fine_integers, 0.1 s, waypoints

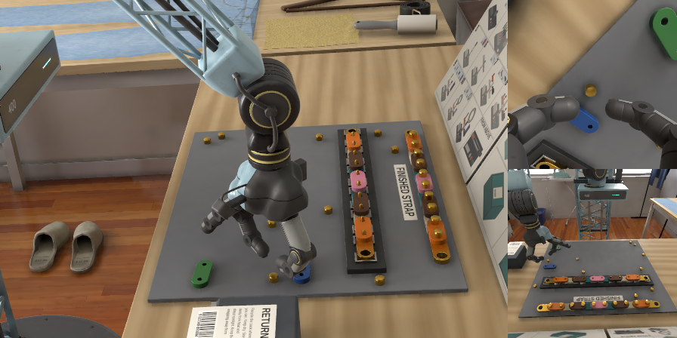R 614 -271 805, -5 5 -100, -67 73 7, 26, tips 0 -25 158, 30 124 157, 0 24 161, -30 124 157. Camera 714 -1305 1512, -10 88 -47, 99 6 -9
61447,-27092,80531,11308,-29008,-1079,2613,0,-2550,15781,3034,12429,15706,0,2394,16061,-3034,12431,15704

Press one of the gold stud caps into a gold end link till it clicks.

61387,-27136,80447,11358,-28969,-1063,2728,0,-2537,15788,3034,12406,15720,0,2406,16053,-3034,12439,15695
